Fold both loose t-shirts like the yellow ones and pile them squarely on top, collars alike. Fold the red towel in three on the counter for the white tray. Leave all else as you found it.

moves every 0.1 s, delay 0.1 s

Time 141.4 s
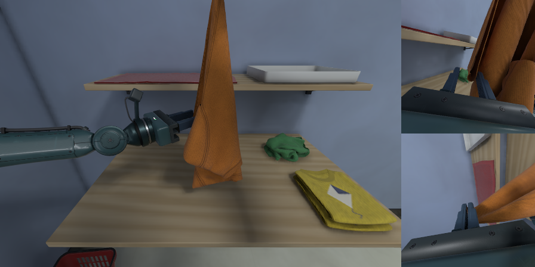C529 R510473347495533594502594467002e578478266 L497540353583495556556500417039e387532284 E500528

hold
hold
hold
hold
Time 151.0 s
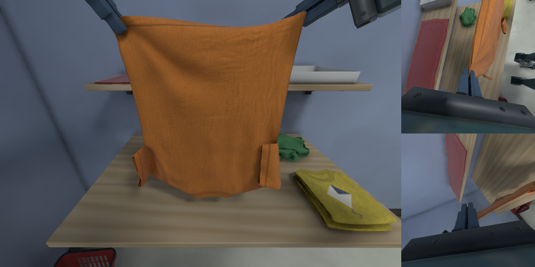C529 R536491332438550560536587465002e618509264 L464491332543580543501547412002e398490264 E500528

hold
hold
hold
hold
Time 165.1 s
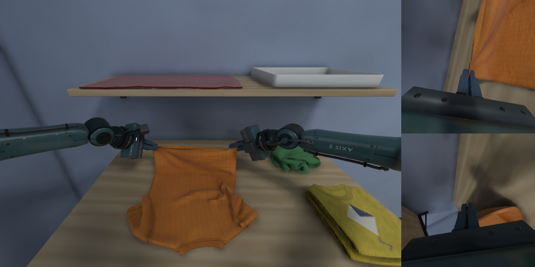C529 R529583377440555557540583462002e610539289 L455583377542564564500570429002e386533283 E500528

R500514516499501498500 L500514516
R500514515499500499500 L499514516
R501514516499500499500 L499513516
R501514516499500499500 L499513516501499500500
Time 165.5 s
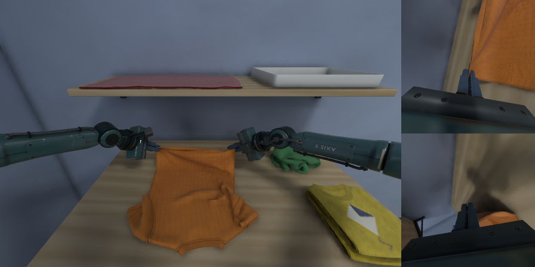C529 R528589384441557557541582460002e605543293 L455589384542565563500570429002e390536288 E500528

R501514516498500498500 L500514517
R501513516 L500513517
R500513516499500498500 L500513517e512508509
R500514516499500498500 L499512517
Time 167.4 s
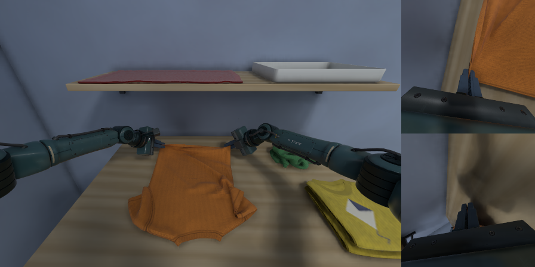C531 R528601400444563554545578456002e589554303 L455601400542564564500571429002e403548298 E500530

E500532
hold
hold
hold
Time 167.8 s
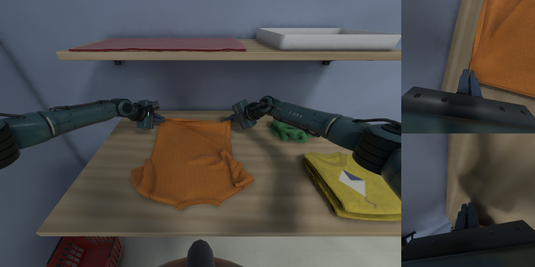C538 R528598401444563554545578456002e589551304 L455598401542564564500571429002e403545299 E500538

hold
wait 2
R500501501499500499500 L500501501
R500503502498500499500 L500503502499500500500
R500505504498500498500 L500505504497500500500
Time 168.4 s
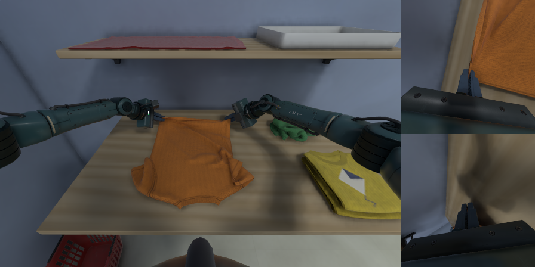C539 R528598402444563554546577456002e588551304 L455598402542564564500571429002e403545299 E500538

R500506505498500498500 L500505505497500501500
L500504504497500501500
R500502502499500499510 L500502503496500500510
R500500501500500500507 L500500502496500500509
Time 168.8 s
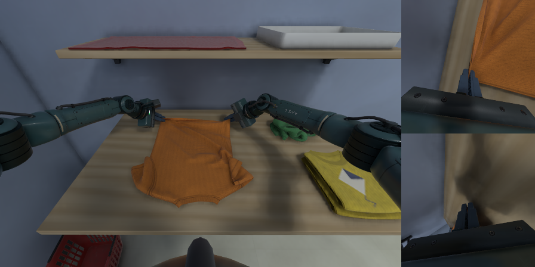C539 R528600403446566552547575454004e585551305 L455600403542568561500567426004e406547301 E500538

R500499501500500500509 L501499501496500500512
R501499500 L500499501497500500500
R501499500500500500512 L499499502497500500506
R501499500 L499499503
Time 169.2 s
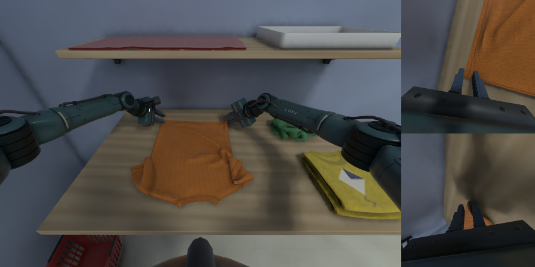C539 R529599403446566552547575454021e584551306 L455599404542571557500563422023e409547302 E500538

R503498499 L499498505
R507496498 L495498507
R511494497 L493498509
R514493496 L492497509
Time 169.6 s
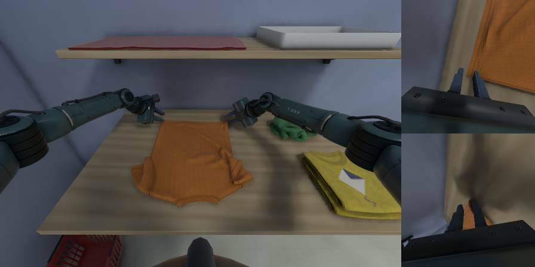C539 R531598403446566552547575454021e586551305 L453599406542571556500562421023e412547303 E500538

R516492495500500499505 L489496507500500500504
R517491491502499497500 L485493500500499500500
R518489488504499493507e523483489 L480490492500497500503
R519486483506499489500e526476487 L476487484501495500500
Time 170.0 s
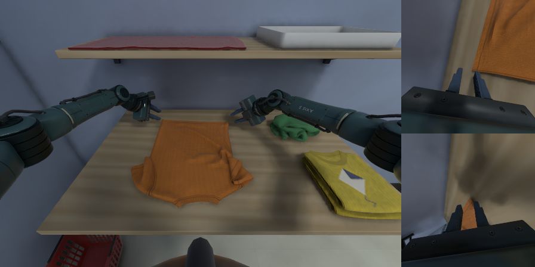C539 R538595400448567553550575456029e592548302 L448596408542571556501562421029e413548304 E500538

R516486479507498488500 L477486479501495499500
R511489478506496489500 L483489476499495499500e467481481
R506491478503496490504 L490492475498494500500
R502492477500496491500 L496493474496494500500
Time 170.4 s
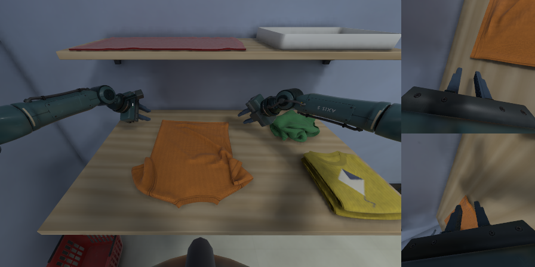C539 R544590391457569558563569465032e603539296 L439592399537571560507562422029e398542296 E500538

R500493476498495491500 L498494472494495500500
R499494475497495492500 L498495471493495500500
R497495474495495492503 L499496469492494500503
R497495472494496492500e503484494 L499496467490494501500e490482488
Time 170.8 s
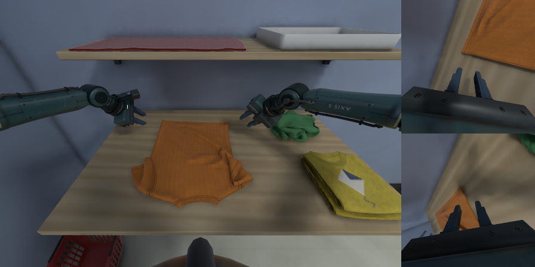C539 R544587381462576553574559467036e607533292 L438589387532576557514555418029e390535289 E500538

R496495472494495492500 L499496466489494501500
R496495472494495492500 L499497466489494501500
R495496471493495492500 L499497466488494502500
R495497470493495492500 L499497467488494502500
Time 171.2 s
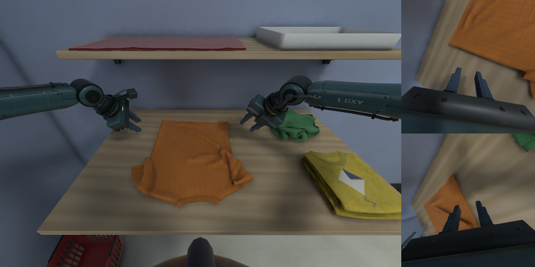C539 R542585368469584544582547468036e609527290 L438588372526584547522542412032e386528284 E500538

R495497471493495492504 L500498467488495502500
R495497471493495492500 L499499468488495502500e497490493
R494499471493494492500 L499499470489495503500
R494500472493494492500 L500500472490495503500
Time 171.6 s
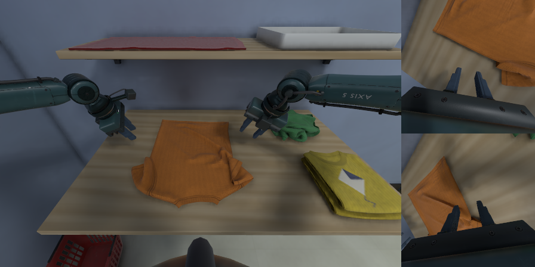C539 R540583356476591533590534471040e609523289 L438586358520592534528528408032e383524280 E500538

R493500472493493493500e494490502 L501501473491496503500
R491501472493493493500e492489503 L502502475491496504500
R490502472493492493503 L504503475491495504500
R488504472493491493500 L505505476491496504500
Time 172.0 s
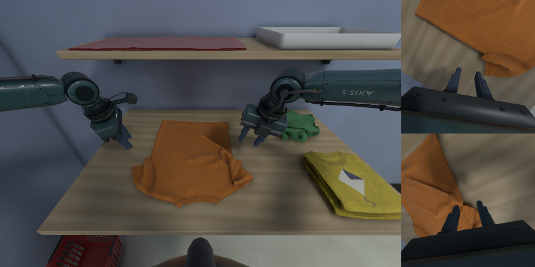C539 R537584344484596522595521478040e607519289 L438587347513597523533517407032e383522278 E500538

R486504472493491493500 L506506476491496504500
R485505472492491493500 L508507477491496505500
R485505473492491493500 L508507479491496505500e509493508
R486506476493492494500 L508507481492497504500e510492508
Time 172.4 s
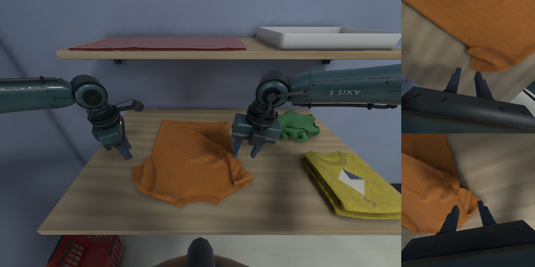C539 R531586332492599509599509489043e602517292 L441589337506599510538508408032e385520280 E500538

R488505478494492495500 L507506484493497504500e507497507
R491504483495494496500 L505505488495498503500e506499506
R493503489496496497500 L504504491496499502500
R496502495 L502502496
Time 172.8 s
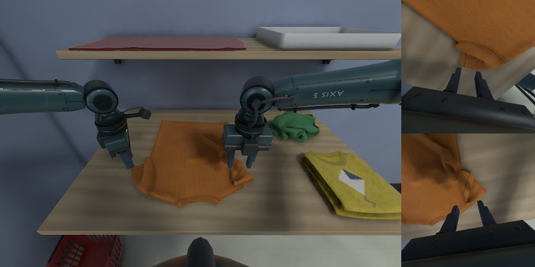C539 R527588323499600501600501499043e596515296 L444592331500600501542501409032e388518283 E500538

R499501498 L501501499
hold
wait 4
L501500500
hold
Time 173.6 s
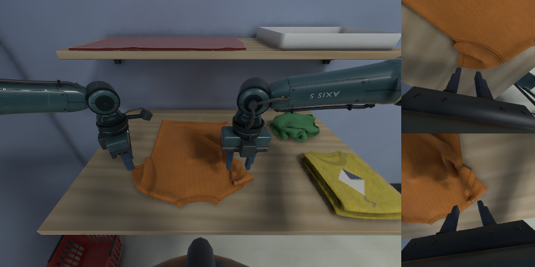C539 R526588322500600500600500500043e594516297 L444592330500600500542500409032e389518283 E500538

hold
hold
R500502501500499500500 L500502501500499500500
R499504501 L499505501
R499508502500498500500 L499507501500499500500
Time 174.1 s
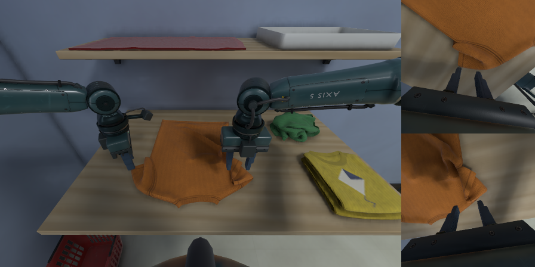C539 R526588322500600500600500500043e594516297 L445592330500600500542500409032e389518284 E500538

R499510503500498500497 L499509500500498500497
R499512503500498500500 L500511501499498500500
R499514503500498500500 L500511501499498500500
R499515503500498500500 L500511501
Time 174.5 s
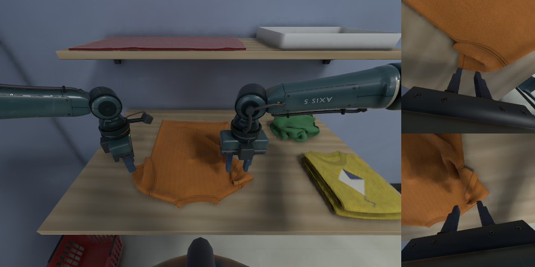C539 R526592323500600500600500503040e594518298 L444596330500600500544500410029e389520285 E500538

R500514502e497504503 L500511501
R500514501500499500500 L499510501
R500514502 L499509501
R500513501 L500508500
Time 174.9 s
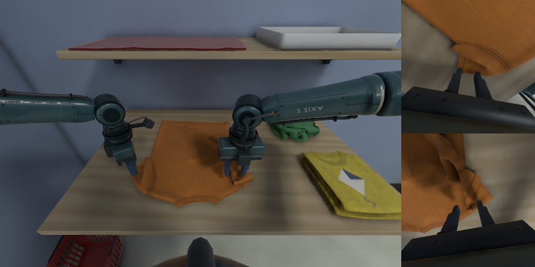C539 R526599324500600499600500505040e592520300 L444601331500600500545500411029e389522286 E500538

R500511501 L500507500
R500508500 L500505500
R500506500 L500503500
hold
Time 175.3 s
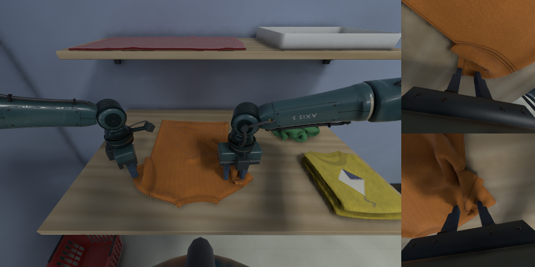C539 R526603325500600500600500506040e592523301 L444604331500600500545500411029e390523286 E500538

R500501500
L500500500
hold
R500500500500500500490
hold
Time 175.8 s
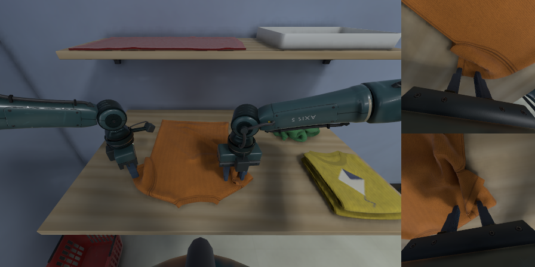C539 R526604325500600500600500506040e592523301 L444604331500600500545500411029e390523286 E500538

R500500500500500500485
hold
R500500500500500500490
R501500500500500500490
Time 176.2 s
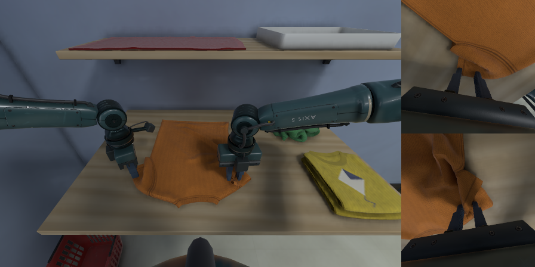C539 R526604325500600500600500506017e592523301 L444604331500600500545500411029e390523286 E500538

R501500500500500500495
hold
R500500500500500500503
hold
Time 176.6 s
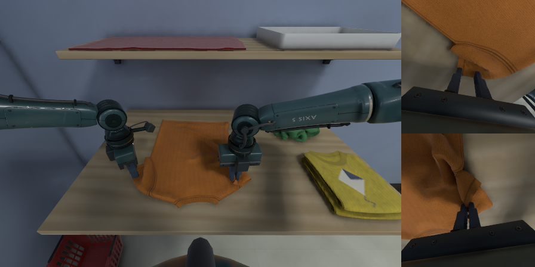C539 R526604325500600500600500506006e592523301 L444604331500600500545500411029e390523286 E500538

R500500500500501500497
hold
hold
R500500500501499500503
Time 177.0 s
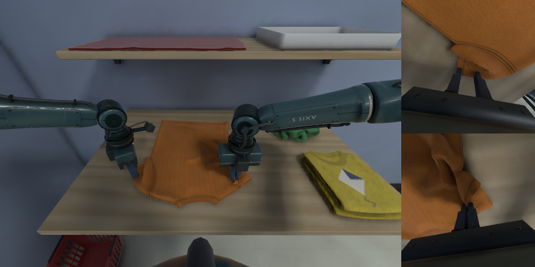C539 R526604325500600500600500505003e592523301 L444604331500600500545500411029e390523286 E500538

R500500500501499500495
R500500500500500500500
hold
hold
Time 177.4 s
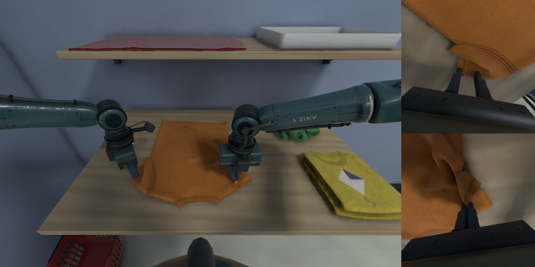C539 R526604325500600500600500505003e592523301 L444604331500600500545500411029e390523286 E500538

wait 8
L500501500
L500502500
L500503500
L500504500
L500504500
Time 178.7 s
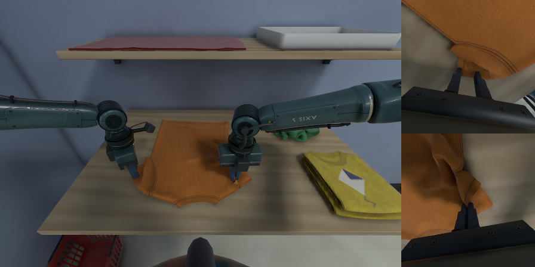C539 R526604325500600500600500505003e592523301 L444605331500600500545500411029e390524287 E500538

L500504500
hold
hold
L500503500500500500495
hold
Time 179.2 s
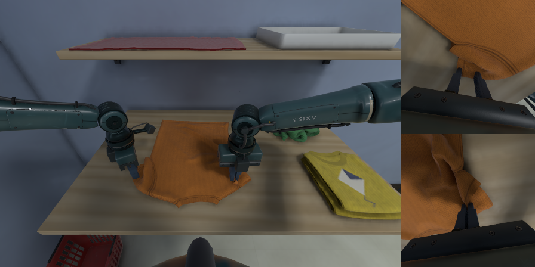C539 R526604325500600500600500505003e592523301 L444605331500600500546500411029e390524287 E500538

hold
hold
L500503500500500500496
hold
hold
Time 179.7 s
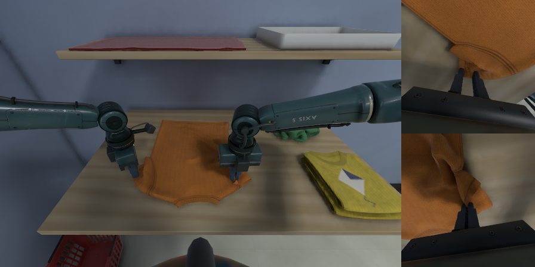C539 R526604325500600500600500505003e592523301 L444605331500600500546501411021e390524287 E500538

hold
L499503499499500500495
hold
hold
hold
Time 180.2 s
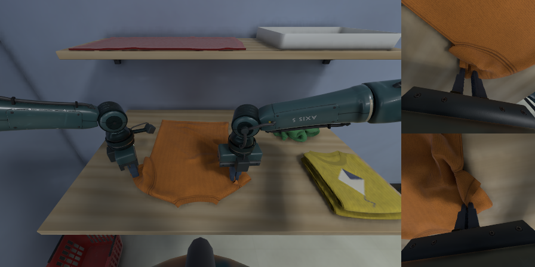C539 R526604325500600500600500505003e592523301 L444605331500600500545500411016e390524287 E500538

L500504500500500500495
hold
L500503499
hold
L499503499499500500497
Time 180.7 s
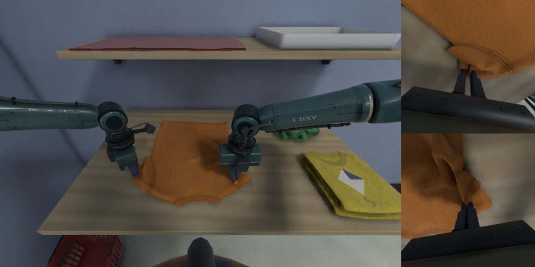C539 R526604325500600500600500505003e592523301 L444605331500600500545500411011e390524287 E500538

hold
hold
hold
L500504500500500500497
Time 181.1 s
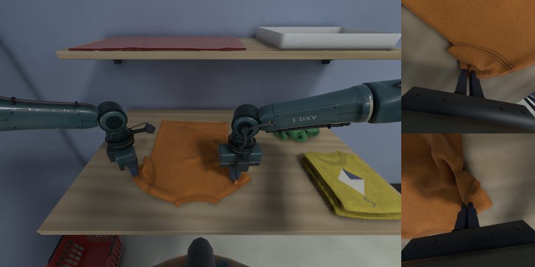C539 R526604325500600500600500505003e592523301 L444605331500600500545500411007e390524287 E500538

hold
L500503499500500500504
hold
L499503499499500500495
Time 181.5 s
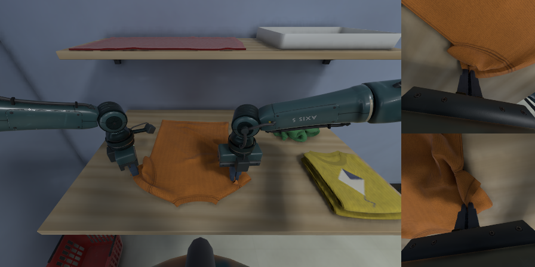C539 R526604325500600500600500505003e592523301 L444605331500600500545500411005e390524287 E500538

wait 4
L500504500
hold
hold
hold
L499503499
hold
hold
hold
R501498500500499501500 L499502499500498499500
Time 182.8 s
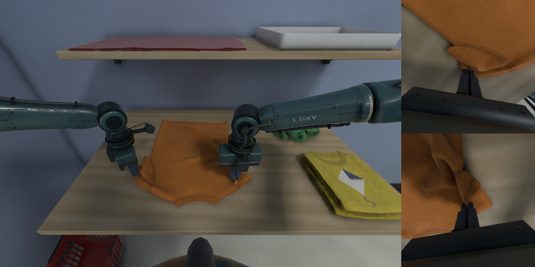C539 R526604325500600500600500505003e592523301 L444605331500600500545500411003e390524287 E500538

R502494500500499502500 L499500498500496498500
R503490501500498503500 L498496498499495497500
R504487502500497504500 L497493497499494496500
R506486502500496505500 L496491497500492495500
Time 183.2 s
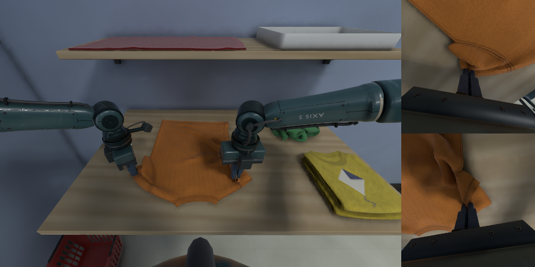C539 R527601325497600500600503508003e594523299 L444604330503600499550498414003e388525285 E500538

R507486502500495505500 L496491497500491494500
R508488501500494505500 L497492497499491494500
R509491502501494506500 L497494496499491495500
R510496502501495506500 L496497496499491495500
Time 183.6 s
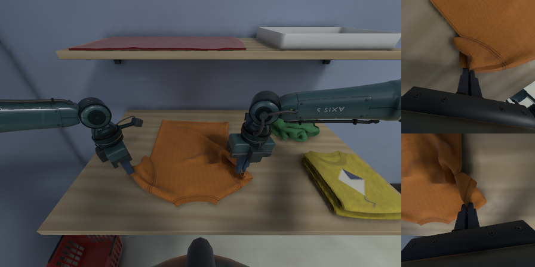C539 R530595326489599500598511515003e601523295 L442601329512599500561493421003e383525280 E500538

R511499502501495506500 L496498497498492495500
R512501503501494506500 L496499497498493495500
R514501503501494506500 L496499497499493495500
R515501503501494506500e516505486 L497499497499493495500
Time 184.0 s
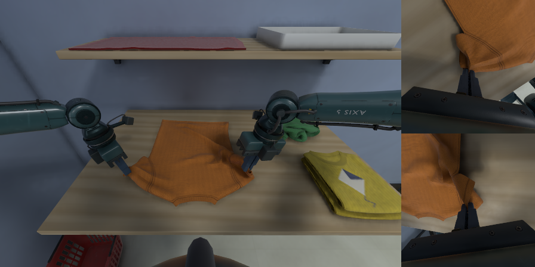C539 R535595327480598500595520523003e608525290 L440600327519598500569487428003e380527276 E500538

R516501503501494506500 L497500497498493495500
R516501504501494506500 L496500497498493495500
R515502503502494506500 L496500497498493496500
R513503503502494505500 L497500497498493496500
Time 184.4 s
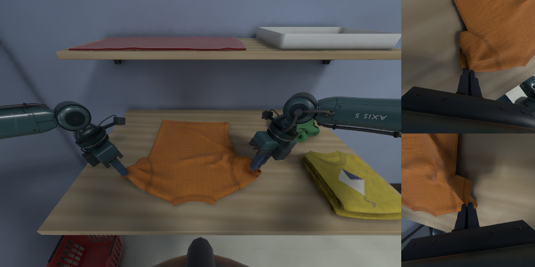C539 R541595328471596500591528532003e615529284 L439600326526597500575480436002e377529272 E500538

R513504502502494505500 L497501498498493495500
R512507502502494505500 L496503498497493495500
R512509502502495506500 L496503497497492495500
R510509502502495505500 L497503498498493496500
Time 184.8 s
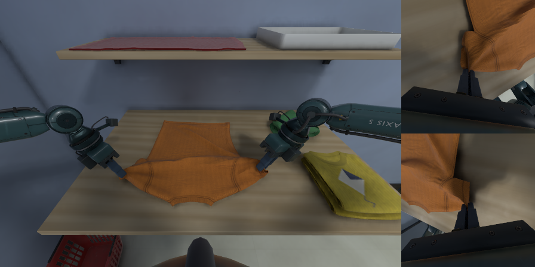C539 R547598329464593500585533541003e620532279 L438601325533595500579473445002e375531268 E500538

R508508502502496504500 L498504498498494497500
R506507501502497503500 L498504498498496497500
R505505501501498502500 L498503499498497498500
hold
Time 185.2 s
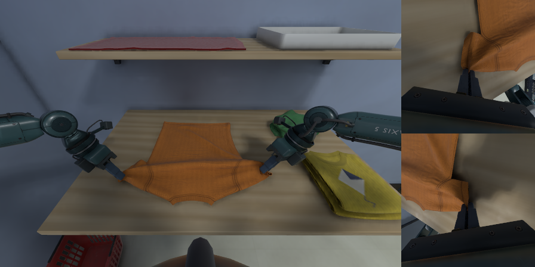C539 R550601330458591500581537546003e622536276 L437602324537593500582467452002e373533266 E500538

R501501500500499500500
R500501500
hold
hold
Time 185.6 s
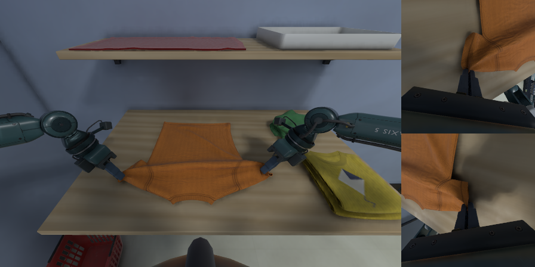C539 R550602330458591500580537547003e622536276 L436602324537593500582467453002e373533265 E500538

R500500498 L500500498
R500500497500501500500 L500500496
R500500495499502499500 L500500495
R500500493499502499500 L500500494500500501500
R500501491499502499500 L500500492e498497495
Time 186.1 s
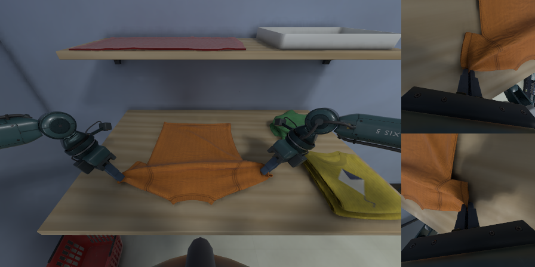C539 R550602329458591500581537546003e623536275 L437602323537593500582467453002e372533265 E500538

R500501490499503499500 L501500491500500501500
R500501490499503498500 L501500491
R499501490499503498500 L501500491500500501500
R499501491498503499500 L501500491
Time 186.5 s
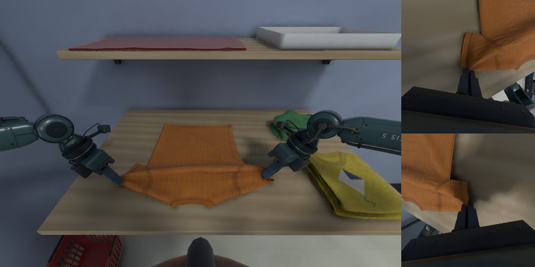C539 R550602325460592500583536542003e624536273 L437602319536593500582468453002e372532262 E500538

R500501493498503499500 L501500492500499501500
R500501494 L500500495
R500500496500501499500 L500500497500500501500
L500500498
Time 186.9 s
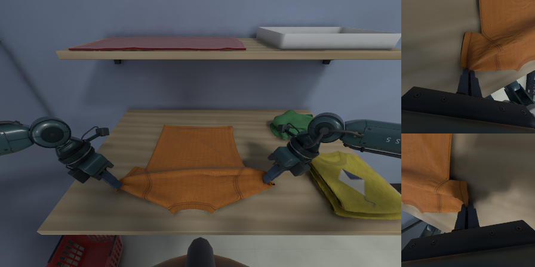C539 R550602322462592500586535538003e625536272 L437602316535594501583470454002e371533260 E500538

R500500499
hold
hold
R498500500 L502500500500501500500
R496500500500500499500 L504501501501502501500
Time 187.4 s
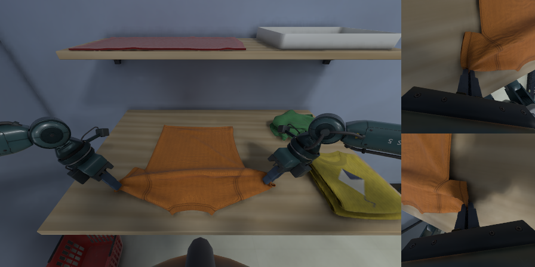C539 R550602321462593500586535538003e625536272 L437602316534594500583470453002e371533260 E500538

R494500500500500498500e495493507 L506501501501504502500
R493500500500500497500e494493509 L507501500501505502500
R494500500 L506500500501504502500
R496501498 L504499498501503501500
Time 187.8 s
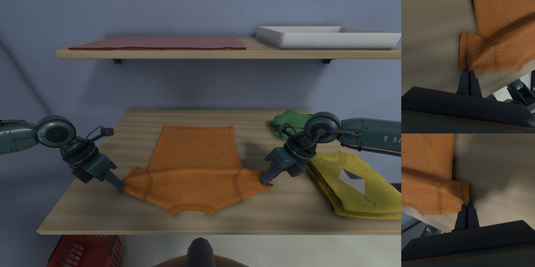C539 R548602321465594500587532538003e623534274 L440602316532595500581472449002e372532263 E500538

R498501495500499500500 L503500495501503500500
R498500493 L502500492
R499499491500498500500 L501500490501501500500
R500500491501498500500 L500500489
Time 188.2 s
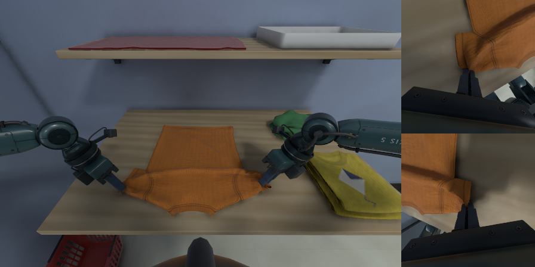C539 R546602319466594500587532538003e623534274 L441602314531595500579474445002e372532263 E500538

R500500492 L500500490500501500500
R500500494500499500500 L500500493
L500500497
L500500499
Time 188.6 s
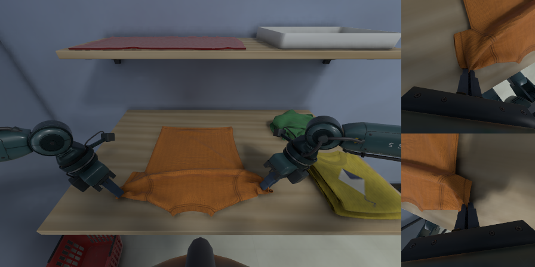C539 R546602316466594500586531540003e624534273 L441602310531595500579474444002e371533260 E500538

hold
hold
R501500502 L499500502
R502500505 L497500505500499500500
R504500509500501500500 L496500509e502496504
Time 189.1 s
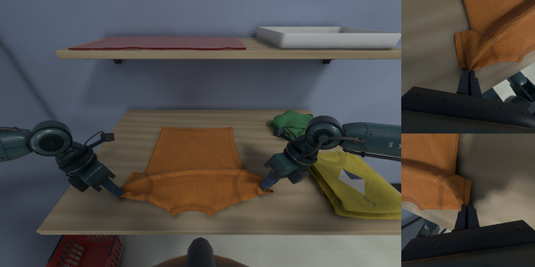C539 R547602316466594500586532540003e624534273 L441602310531595500579474444002e371533260 E500538

R505501511 L496501511499499500500
R505501513500501500500 L495501512499498500500
R505500513 L495501512
R504500509500501500500 L496500509500498500500
